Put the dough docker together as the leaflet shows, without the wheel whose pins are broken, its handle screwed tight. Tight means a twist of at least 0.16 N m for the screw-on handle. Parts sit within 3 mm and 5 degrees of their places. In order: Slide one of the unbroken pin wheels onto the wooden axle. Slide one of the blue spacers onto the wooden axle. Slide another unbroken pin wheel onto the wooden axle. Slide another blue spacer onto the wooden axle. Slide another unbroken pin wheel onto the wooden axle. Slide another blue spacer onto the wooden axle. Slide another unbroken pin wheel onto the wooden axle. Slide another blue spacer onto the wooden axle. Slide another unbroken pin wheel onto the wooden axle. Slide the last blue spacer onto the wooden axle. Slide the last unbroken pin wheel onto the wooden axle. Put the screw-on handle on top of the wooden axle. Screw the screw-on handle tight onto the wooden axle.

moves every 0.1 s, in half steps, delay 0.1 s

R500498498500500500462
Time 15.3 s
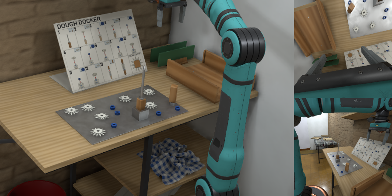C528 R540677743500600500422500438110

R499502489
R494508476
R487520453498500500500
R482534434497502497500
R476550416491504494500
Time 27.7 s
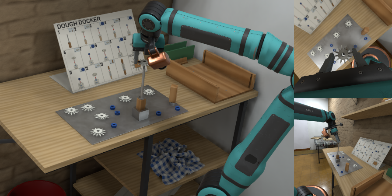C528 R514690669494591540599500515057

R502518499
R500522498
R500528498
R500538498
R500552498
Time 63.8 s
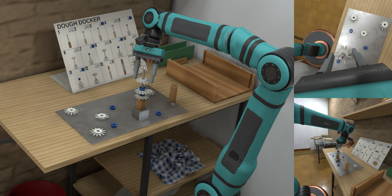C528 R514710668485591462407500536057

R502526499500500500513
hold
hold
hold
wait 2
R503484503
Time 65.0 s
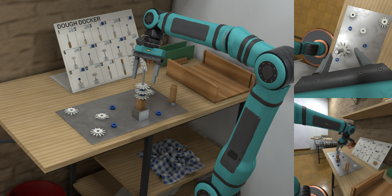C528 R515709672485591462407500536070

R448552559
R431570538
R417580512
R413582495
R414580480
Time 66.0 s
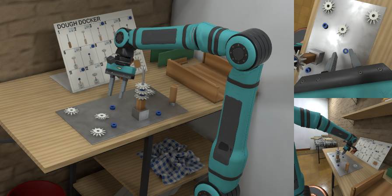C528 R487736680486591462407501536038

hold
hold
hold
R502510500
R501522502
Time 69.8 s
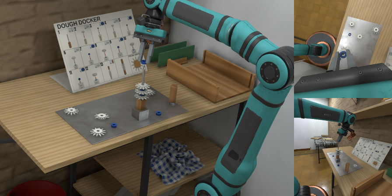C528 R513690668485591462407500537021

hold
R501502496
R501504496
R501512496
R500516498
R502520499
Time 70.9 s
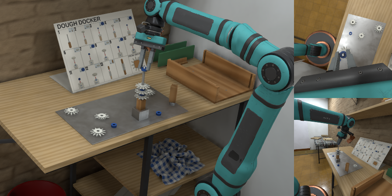C528 R514697667485591462407500537021

R502562500
R502552500
R502536499
R500522498500500500513
hold
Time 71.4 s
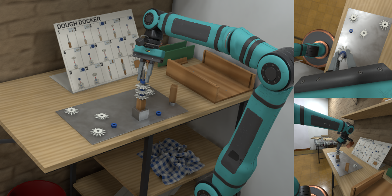C528 R514710667485591462407500537021

hold
hold
R502498499
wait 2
R502484500
R502472507502502500500
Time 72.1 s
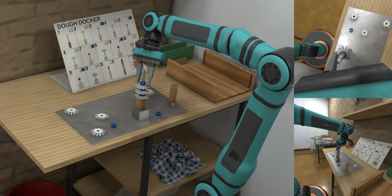C528 R514711667485591462407500537034

R508466525502504499500
R515474547505508497500
R518494575509518496500
R522516592514528493538
R522534594519534490500
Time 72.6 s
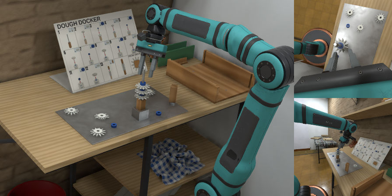C528 R516707677484593466410500543034

R519542589519536488500
R516546582520536486500
R515548578518538486500
R514550574518538484500
R513554571518538484500
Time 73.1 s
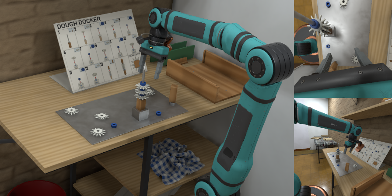C528 R520717696486598483425501567072

R513558571517538484500
R513562571515538483500
R513568571513534483500
R510570566513530483500
R507562553509522488500
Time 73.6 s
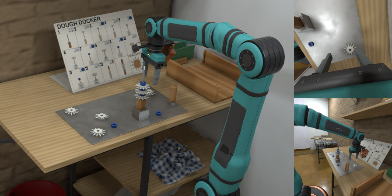C528 R522730712496600496447501585072

R505550536506514493500
R503532519
R502518507
R501508502
hold
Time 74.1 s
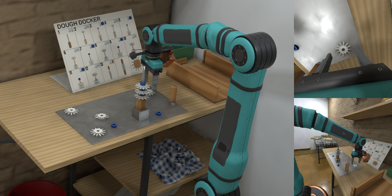C528 R523739719500600500454500589072

hold
hold
R500510498
R500522498
R500538500500502500500
R500540500
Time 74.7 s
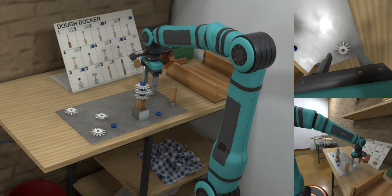C528 R523742719500600500454500589072

R502534500
R502522499
hold
R500502498
hold
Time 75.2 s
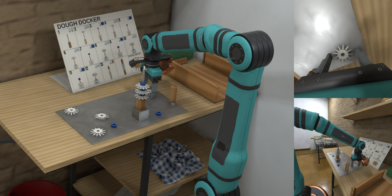C528 R523749720500600500455500589072

R500498498500500500460
R500498498500500500460
R500498498500500500460
R500498498500500500490
R500498498500500500490
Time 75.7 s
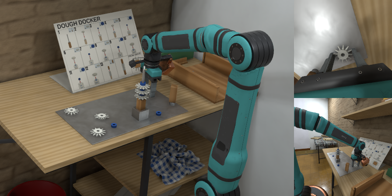C528 R523749719500600500455500589055

R500498500500500500490
hold
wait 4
R501482496
R501464494
R500434485
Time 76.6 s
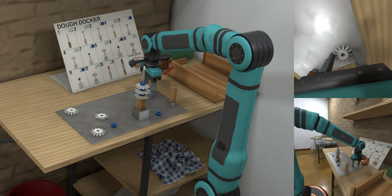C528 R523748719500600499455500589055

R498412475
R495394462
R491386452500502500500
R491384444
R490384440500504500500
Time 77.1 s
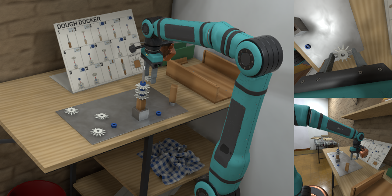C528 R522727713500600500456500590055

R490386434
R489390429500504500500
R487396422
R486400418498504500500
R486406410
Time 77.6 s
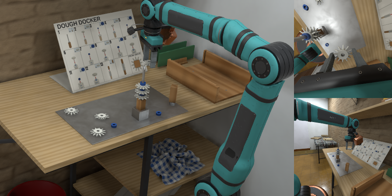C528 R519703697500600501458499591055

R485418403
R485440395498502501500
R483464397
R485490412
R488508433
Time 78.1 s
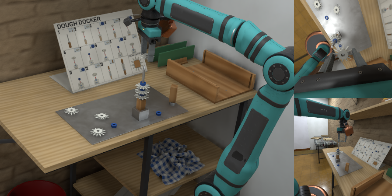C528 R516689678500600501460500591055

R494516459
R496514476
hold
R500502494
hold
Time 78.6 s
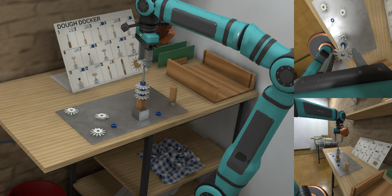C528 R514691669500600500460500591055

hold
hold
R502500499
R502504499
R502512499
R502518499
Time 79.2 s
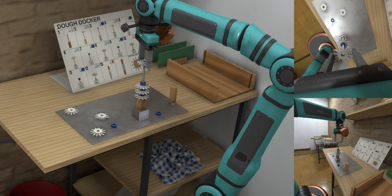C528 R514691668500600500460500591055

R500524498
R500528498
R500540498
R502552499
R502562499
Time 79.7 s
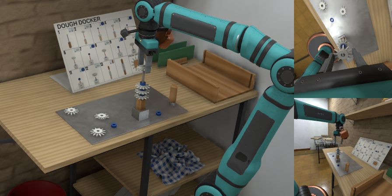C528 R514697668500600500460500591055

R502560499
R502546499
R502530499502500500515
hold
hold
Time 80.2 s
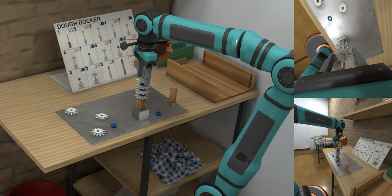C528 R514709668500600500460500591068

hold
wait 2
R504484499
R510472501500502500500
R527466507500506502500
R544474515497512505500
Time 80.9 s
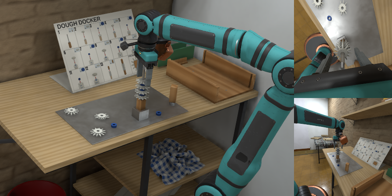C528 R515709669500600500460500591070

R555494520495522511500
R557516520494530515468
R549534517496536517500
R542542515497538520500
R532546512499540520500
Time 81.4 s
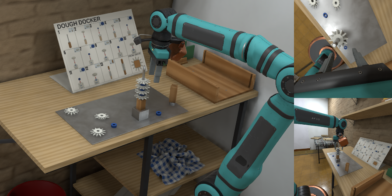C528 R525708673491600497476501597047

R527548509499540520500
R519552507501540521500
R515554506501540521500
R513556505503540519500
R511558505503538519500
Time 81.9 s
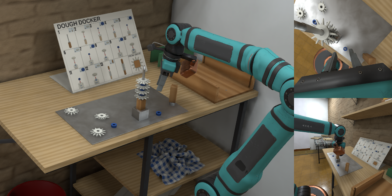C528 R531720675475597501506500600038

R507562504506536518500
R506564501506534518500
R504560501505528514500
R502550499504518509500
R500536498
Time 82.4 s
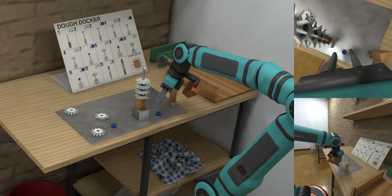C528 R532733676463592513533500594038

R500522498
R500510500
hold
R500500500500502500500
hold
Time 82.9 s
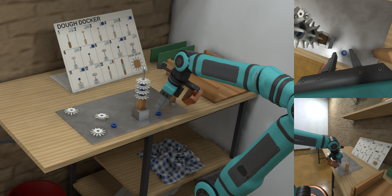C528 R532739676462591515536500593038

hold
hold
R500510500
R500524502
R500538502
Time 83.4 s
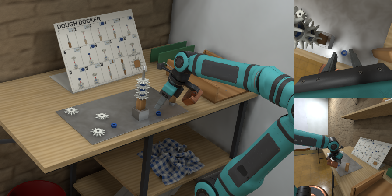C528 R532740676462591515537500593038

R500542502
R500534500
R502524500
hold
hold
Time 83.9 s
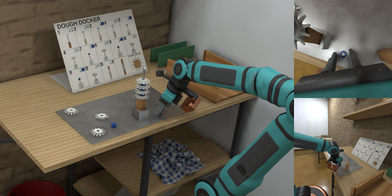C528 R532747676462591515537500593038

hold
R500498500500500500462
hold
hold
hold
R500500498
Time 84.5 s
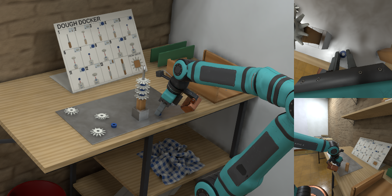C528 R532747676462591515537500593021

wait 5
R500500500
hold
hold
R500488502
R501470502
R505442503
R508420502
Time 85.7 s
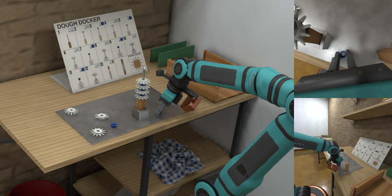C528 R532746676462591515537500593021

R506400501
R500388500
R495380497
R489380495
R482382491
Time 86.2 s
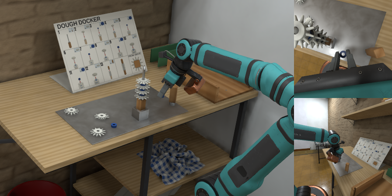C528 R533724677462591515537500593021

R474384489
R460386486
R451394481
R440410477
R434430475
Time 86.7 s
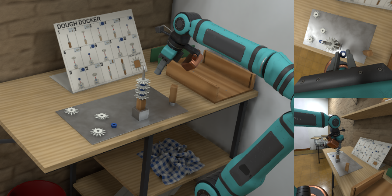C528 R526699674463591515538500593021

R440456477
R449480481
R467498485500498502500
R480502491
hold
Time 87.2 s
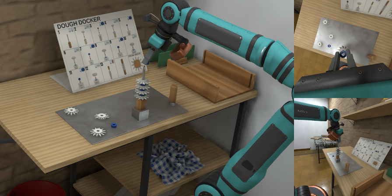C528 R514690669462591515537500593021

hold
hold
R502502499
R502506499
R502512499
R500518498
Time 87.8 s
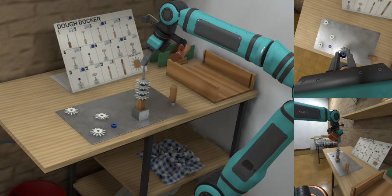C528 R514690669462591515537500593021

R500522498
R500526498
R502534499
R500542500
R500550498
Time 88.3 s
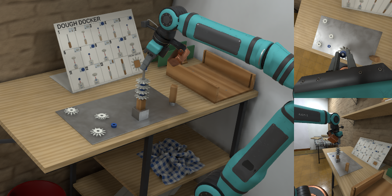C528 R514696669462591515537500593021

R500548500
R502538499
R502524500500500500513
R500512498
hold
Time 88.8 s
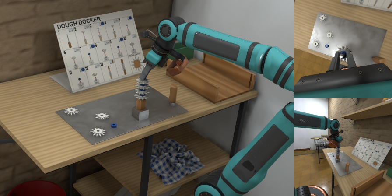C528 R514705669462591515537500593022

hold
hold
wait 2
R505486497
R512472493
R531458475500494498500
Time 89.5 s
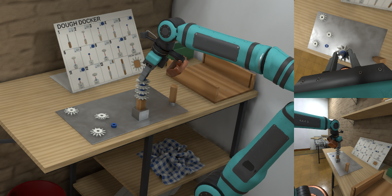C528 R514705669462591515537500593034

R547456454499488496500
R547462429498482493500
R530472415496476491539
R495486406497468489500
R463498408497462487500
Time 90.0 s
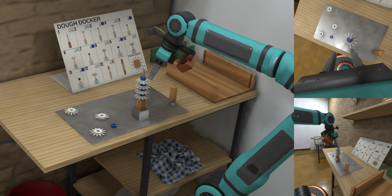C528 R522697656465593510526500597055

R438510418498460485500
R425516430498460483500
R418522440498458483500
R416526450498458483500
R416532458500458485500
